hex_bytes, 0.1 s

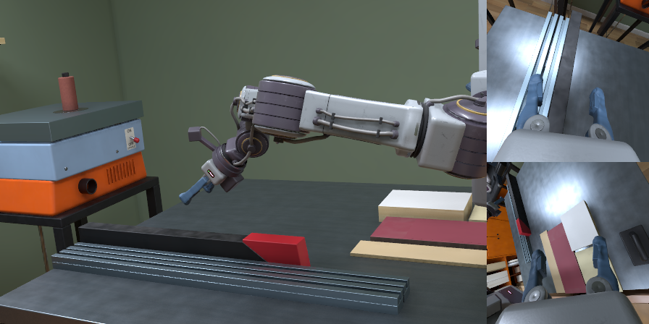R 523 186 1390, -68 73 7, 52 42 74, 72. L -122 309 1184, -68 64 36, 46 0 89, 72. Base. Camera 468, -2 21 98, 100 9 0

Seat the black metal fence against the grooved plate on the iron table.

done
